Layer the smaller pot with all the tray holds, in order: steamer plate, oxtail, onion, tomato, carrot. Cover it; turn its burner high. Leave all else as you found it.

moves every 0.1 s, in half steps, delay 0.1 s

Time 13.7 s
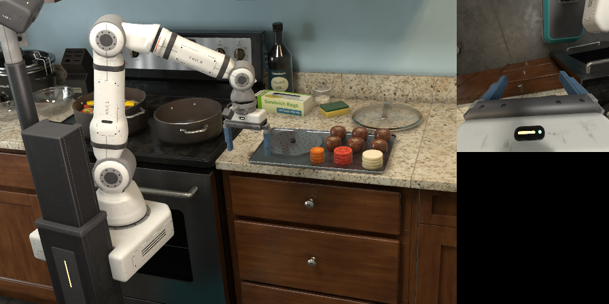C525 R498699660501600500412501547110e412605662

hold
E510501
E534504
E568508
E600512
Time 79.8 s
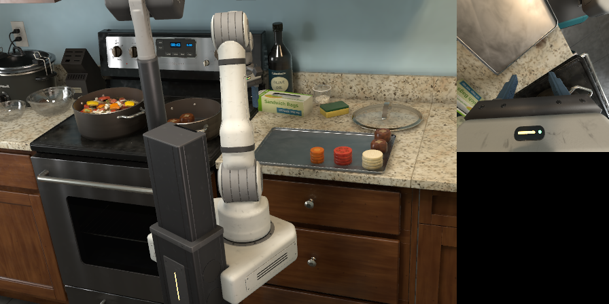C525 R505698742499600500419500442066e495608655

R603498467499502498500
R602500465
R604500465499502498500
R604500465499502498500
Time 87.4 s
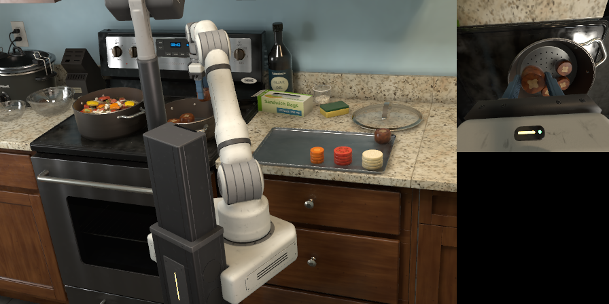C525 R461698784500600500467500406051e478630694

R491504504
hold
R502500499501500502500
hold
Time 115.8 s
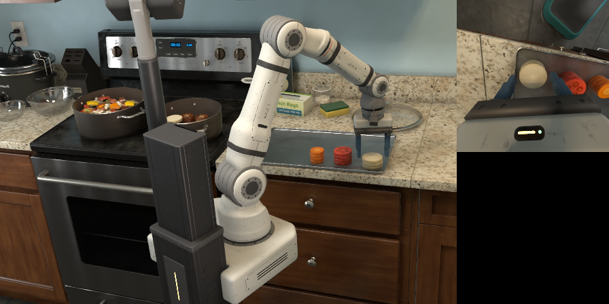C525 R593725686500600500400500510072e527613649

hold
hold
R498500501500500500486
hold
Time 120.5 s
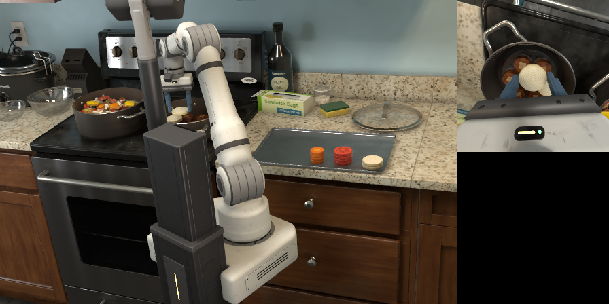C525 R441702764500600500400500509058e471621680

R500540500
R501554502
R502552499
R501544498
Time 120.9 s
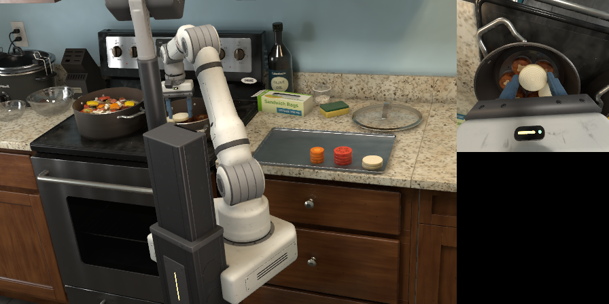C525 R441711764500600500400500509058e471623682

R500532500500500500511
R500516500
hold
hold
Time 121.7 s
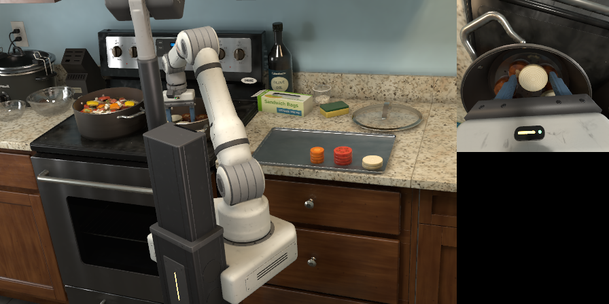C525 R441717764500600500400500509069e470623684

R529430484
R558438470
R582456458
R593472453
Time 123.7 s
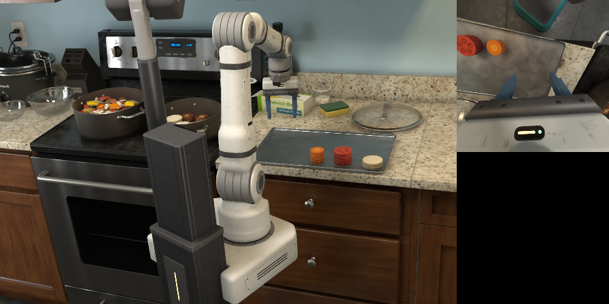C525 R530699718499600500400499509072e496605640

R601504451
R601506451
R599508451
R599510451
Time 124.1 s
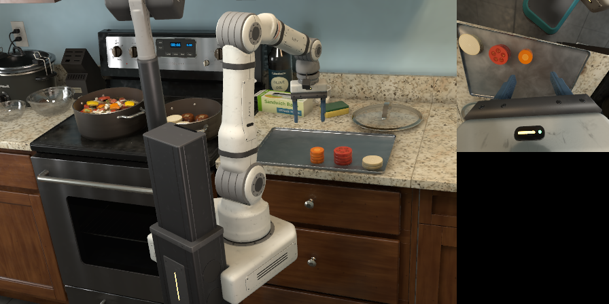C525 R551699707499600500400499509072e500605639

R599514451
R599518453
R599526453
R598534454500502500500
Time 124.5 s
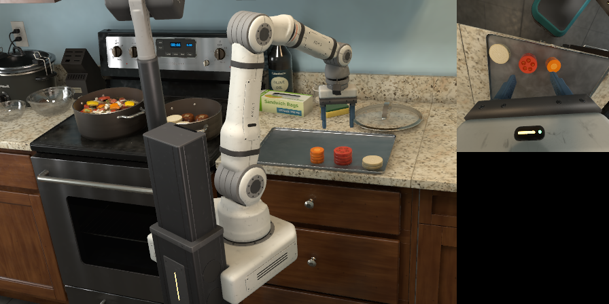C525 R574703696500600500400500509072e510607643

R590548456
R577558461
R549560475
R524554490
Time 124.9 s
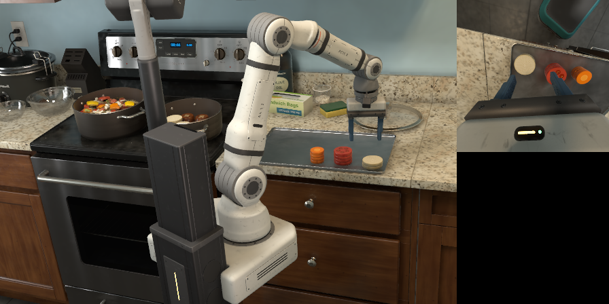C525 R590712687499600500401499510072e520610645

R508534498
hold
hold
hold
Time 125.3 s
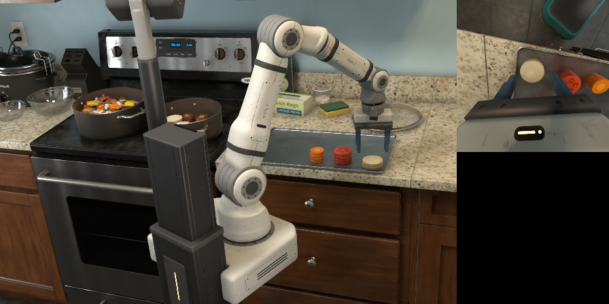C525 R593719686499600500400499510072e525612647

hold
R502518499
R504538499499500498500
R502544499
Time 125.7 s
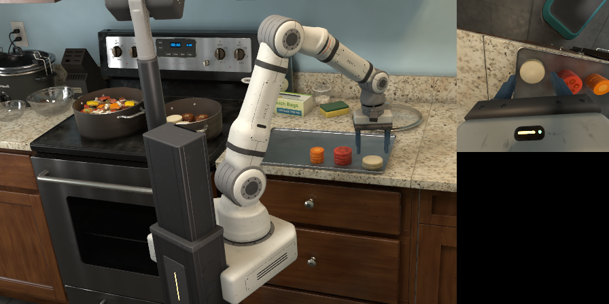C525 R593722686500600500400500510072e525612648

R500536500
R500520500
R500508500
hold
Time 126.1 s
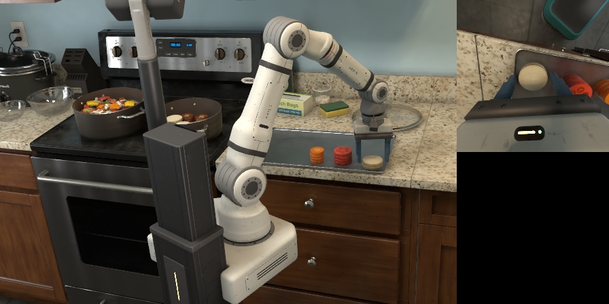C525 R594728686500600500400500510072e529614649

R500500500502500499485
hold
R500500500500500500500
hold
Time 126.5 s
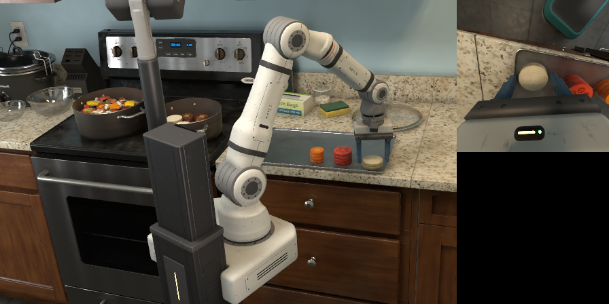C525 R594728686500600500400500510063e529614649

hold
hold
hold
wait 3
R498470501
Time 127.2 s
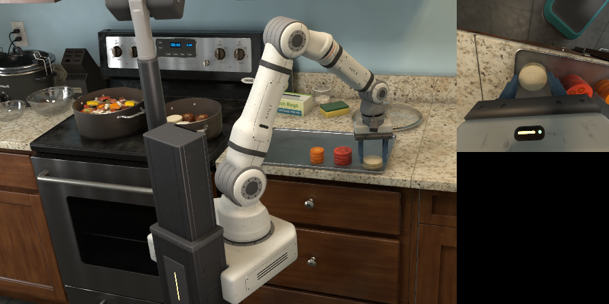C525 R594728686500600500400500510059e529614649

R495440503
R479416514
R460412527500502500500
R441422544500504500500
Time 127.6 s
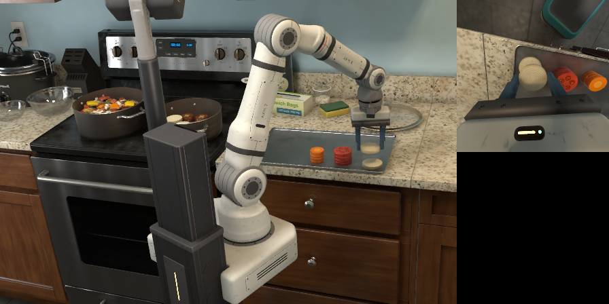C525 R589713689501600500401501510059e520610646

R429438552500504500500
R420452558499504502500
R415462561501506502500
R411472562500506500500
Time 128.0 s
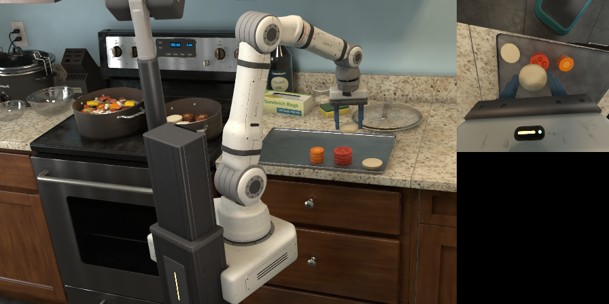C525 R573701701501600500401501514059e509607644

R411478562500506500500
R411484564501506502500
R410486567501506502500
R407490565501506502500
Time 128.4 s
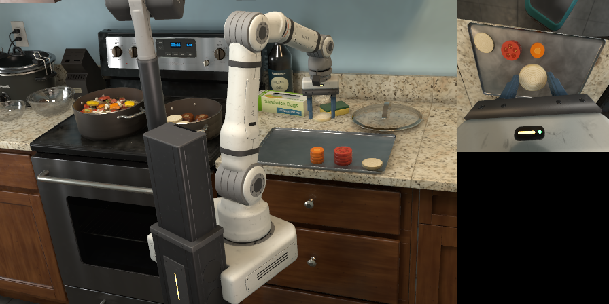C525 R554697715501600500402501518059e503606645

R409494565501506502500
R409496565500506500500
R410498567500506500500
R408500567
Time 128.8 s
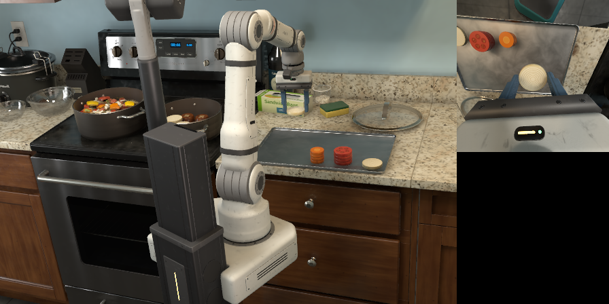C525 R537696727501600499403501522059e500606647

R410502567501504502500
R410502567501506502500
R408500567501506502500
R407502565501506502500
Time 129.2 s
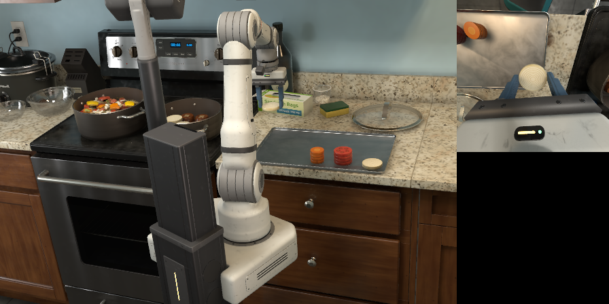C525 R517696741501600499403501526059e498608655

R407502565502506499500
R410502567502506499500
R410502567501506502500
R410504567501506502500
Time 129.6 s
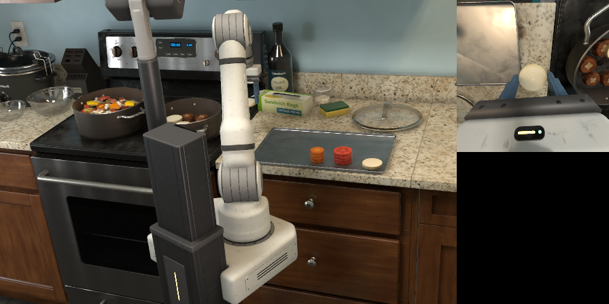C525 R495696757501600500405501531059e492612668

R409504565500506500500
R407504565500506500500
R409506565501506502500
R410508567502504501500
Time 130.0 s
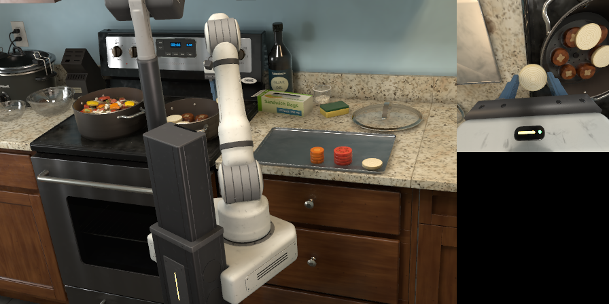C525 R478697769501600499406501535059e487617678

R409508565502504501500
R409512565500506500500
R415516561500506500500
R432522549
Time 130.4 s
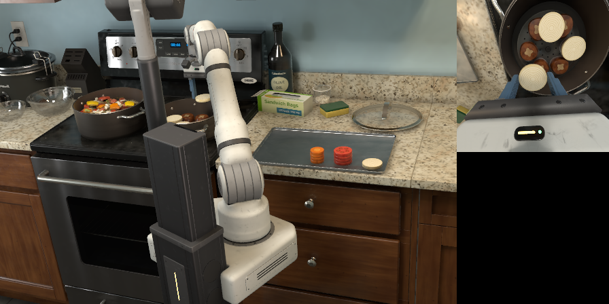C525 R459699783501600499408501538059e478628691

R453522533502502501500
R477514516
R493504506
hold
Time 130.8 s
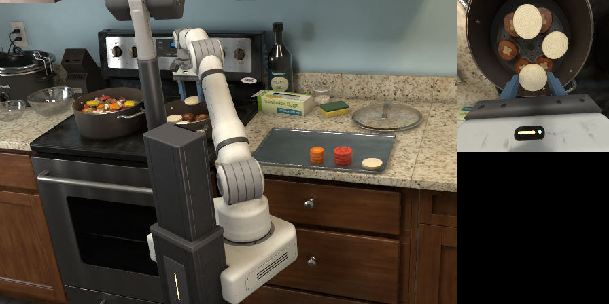C525 R450703789501600500408501540059e472636699

hold
R500520500
R502540499
R502554499
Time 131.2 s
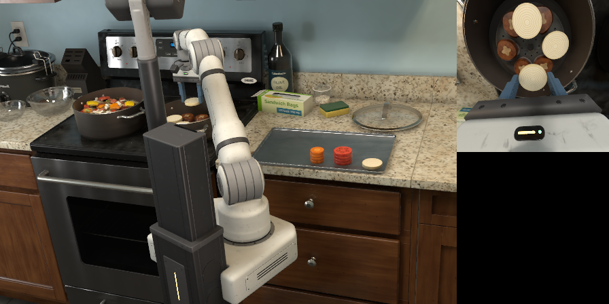C525 R450705789500600500408500540059e472636699

R500554500
R499544498
R499530498500502500510
R500514500
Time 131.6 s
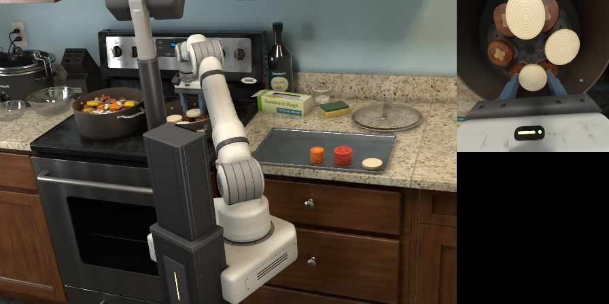C525 R450716789500600500408500540059e472638701

R500506500500500500500
hold
hold
hold
R500468500
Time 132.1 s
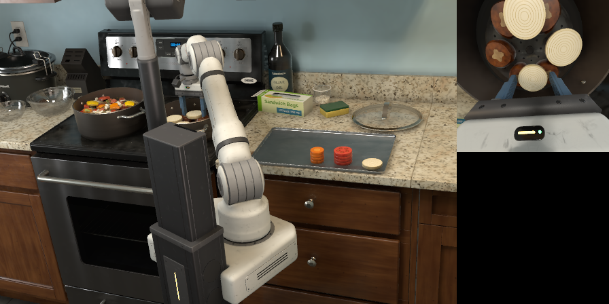C525 R450717789500600500408500540069e472638701

R505440497
R530430480500504500500
R556440461500510500500
R577456445500514500500
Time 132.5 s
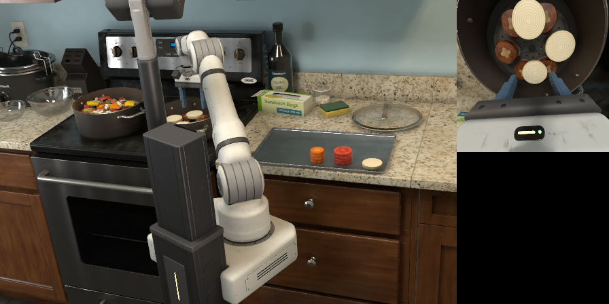C525 R455706786500600500409500542069e476631695

R587470436500514500500
R590482433500514500500
R592488435498514501500
R592490435498516499500
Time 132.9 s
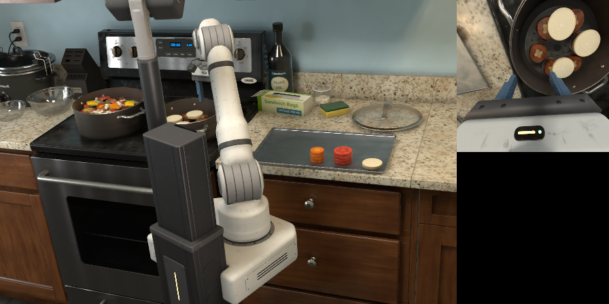C525 R473700773500600501414500551069e485620681

R592492435499516498500
R590494433500514500500
R590494433500514500500
R592496435498516499500
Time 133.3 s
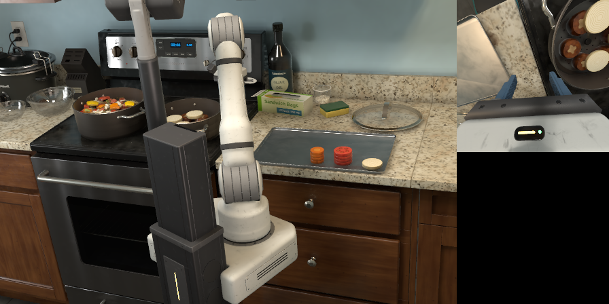C525 R493699759500600501420499560069e492612668

R592498435498516499500
R591498435499516498500
R590498433500514500503
R592498433500514500500
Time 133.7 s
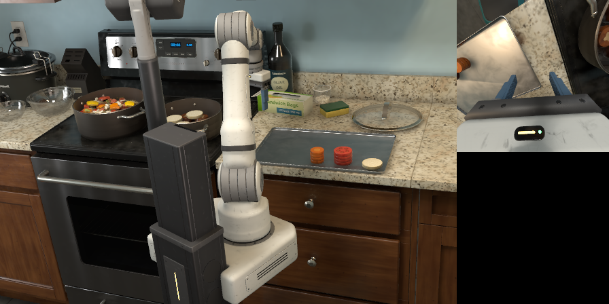C525 R512698745500600500428500569069e497608657

R592500435499516498500
R592500435499516498500
R591500435498514499500
R592500435498514499500
